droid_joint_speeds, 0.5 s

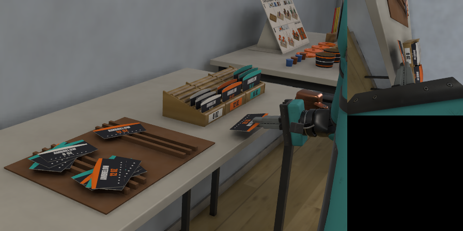R joints 79 -9 136 89 72 -41, 357 -422 32, 98 -5 -21, 21 7 98, 0. Camera 16 602 430, 48 -81 -34, -86 -51 2

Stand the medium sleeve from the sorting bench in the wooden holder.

[-0.24, 0.00, -0.45, -0.85, -0.31, -0.40, 1.00]
